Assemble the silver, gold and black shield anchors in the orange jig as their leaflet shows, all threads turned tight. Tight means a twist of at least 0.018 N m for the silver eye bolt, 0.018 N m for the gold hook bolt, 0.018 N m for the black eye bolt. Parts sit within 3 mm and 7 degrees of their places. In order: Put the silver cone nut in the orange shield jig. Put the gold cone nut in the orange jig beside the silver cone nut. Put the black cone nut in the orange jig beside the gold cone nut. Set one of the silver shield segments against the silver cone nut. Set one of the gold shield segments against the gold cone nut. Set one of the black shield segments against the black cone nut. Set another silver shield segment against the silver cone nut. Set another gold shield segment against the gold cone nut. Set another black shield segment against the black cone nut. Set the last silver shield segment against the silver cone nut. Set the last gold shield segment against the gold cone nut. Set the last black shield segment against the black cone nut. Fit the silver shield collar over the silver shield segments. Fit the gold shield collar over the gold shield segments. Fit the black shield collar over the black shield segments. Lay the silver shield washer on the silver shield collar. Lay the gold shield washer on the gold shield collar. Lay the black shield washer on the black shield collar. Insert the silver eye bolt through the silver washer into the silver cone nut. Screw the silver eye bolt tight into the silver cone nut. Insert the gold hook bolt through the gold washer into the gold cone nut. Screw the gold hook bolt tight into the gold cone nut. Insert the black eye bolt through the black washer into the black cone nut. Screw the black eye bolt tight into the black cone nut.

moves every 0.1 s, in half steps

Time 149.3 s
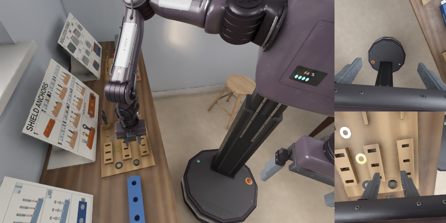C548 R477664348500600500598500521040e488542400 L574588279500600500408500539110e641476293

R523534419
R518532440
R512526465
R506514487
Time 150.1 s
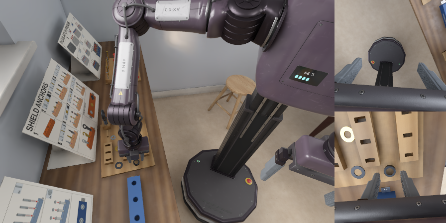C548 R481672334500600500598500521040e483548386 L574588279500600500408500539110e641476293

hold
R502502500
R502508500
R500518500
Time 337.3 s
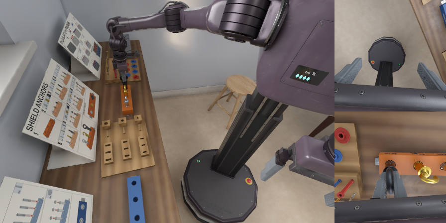C548 R452657448500600501522500402011e519565429 L574588279500600500408500539110e640476293

R504504501498524502540
R504504501500504502540
R504504501500500500540
R502500500500500500536
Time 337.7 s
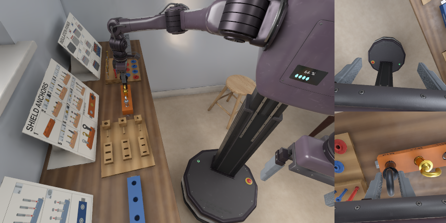C548 R452658448500600500511500401038e519566429 L574588279500600500408500539110e641476293

hold
hold
R504496499500492500500
R504496501500450500500
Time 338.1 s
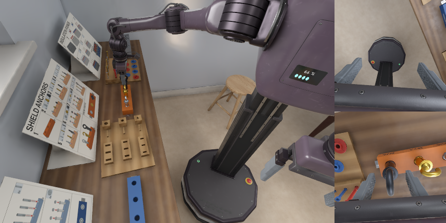C548 R452658448500600500513500401060e519566429 L574588279500600500408500539110e641476293

R502494500500406500500
R502494500500386500500
R502496500500382500500
R504498501500382500500
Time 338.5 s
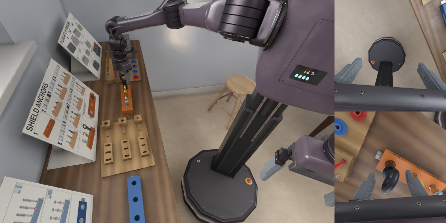C548 R452658448500600500573500431060e518560431 L574588279500600500408500539110e641476293

R504498501500382500500
R504498501500382500500e488476498
R502498500500382502500
R502498500500382502500
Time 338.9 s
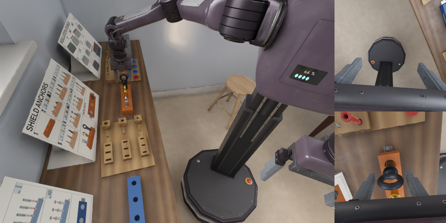C548 R451658448500600500597500525060e516554431 L574588279500600500408500539110e641476293

R504498501500382500500
R502498500500382500500
R502498500500384500500
R504498501500384500500e482472487
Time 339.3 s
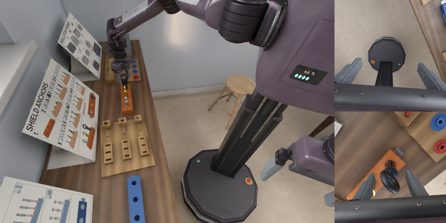C548 R451658448500600500541500591060e512545430 L574588279500600500408500539110e641476293

R504498501500390500500
R504496501500432502500
R502496500500476502500
hold
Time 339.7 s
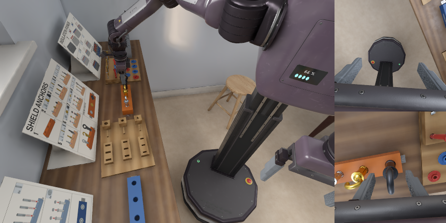C548 R452658448500600500488500599060e510541428 L574588279500600500408500539110e641476293

hold
R504498501500502500460
R504498501500502500460
R504498501500500500460
R502498500500500500460
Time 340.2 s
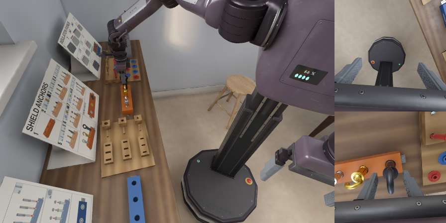C548 R452658448500600500489500599042e510541428 L574588279500600500408500539110e641476293

R502498500500500500460
R504498501500500500473
R504498501
hold
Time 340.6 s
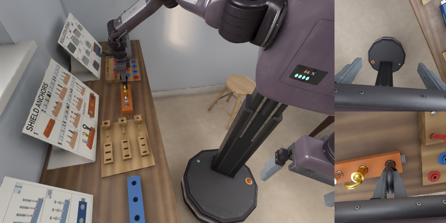C548 R452658448500600500489500599011e510541428 L574588279500600500408500539110e641476293

hold
hold
R502500500500506500500
R502506500500532500500
R504514501500560502500
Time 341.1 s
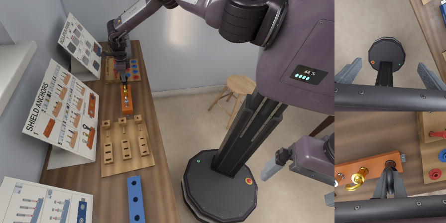C548 R452658448500600500494500600011e510542428 L574588279500600500408500539110e641475293

R504516501500572502500
R502516500500576500500e510538504
R502514500498576498500e508538501
R502514500498576500500e508534503
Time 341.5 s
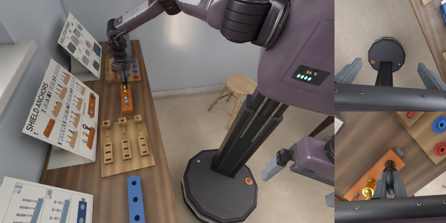C548 R452658448500600500552500585012e512548429 L574588279500600500408500539110e640476293

R504514501500576500500e510530502
R504512501500576500500e512532500
R504512501498576500500
R504512501498576500500
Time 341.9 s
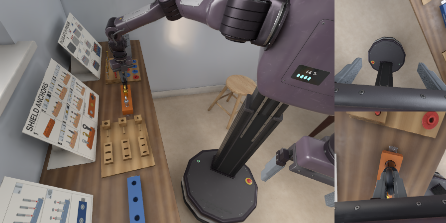C548 R452658448500600500587500550011e514553430 L574588279500600500408500539110e640476293

R504512501500576500500
R504512501500576500500
R504512501498576500500
R504512501498576500500
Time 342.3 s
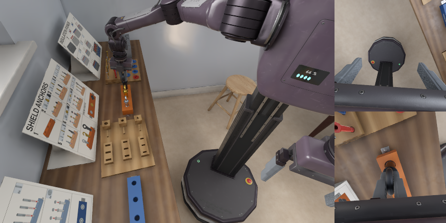C548 R452658448500600500599500488011e516557430 L574588279500600500408500539110e640475293

R504512501500576500500
R504512501500576502500
R504512501498576502500
R504512501498576500500
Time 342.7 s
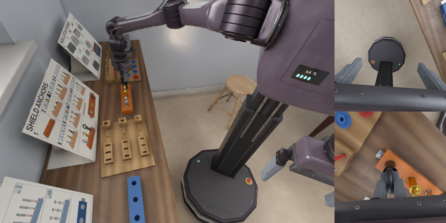C548 R452658448500600500582500442011e517561430 L574588279500600500408500539110e640475293

R504512501498578500500
R504512499500578500500
R504512499500578500500
R504512501498572502500
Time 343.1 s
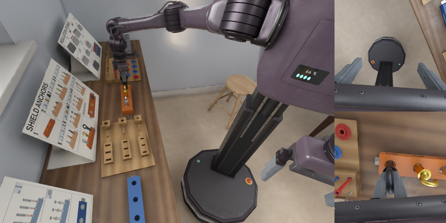C548 R452658448500600501531501405011e518565429 L574588279500600500408500539110e640475293

R504506501498546502500
R504502501
hold
R504500499
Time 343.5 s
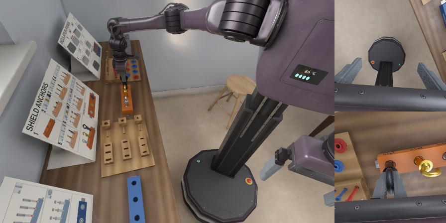C548 R451658448500600500512500401011e519566429 L574588279500600500408500539110e640476293

R504500499500502500500
hold
R504500499498500500540
R504500501498500500540
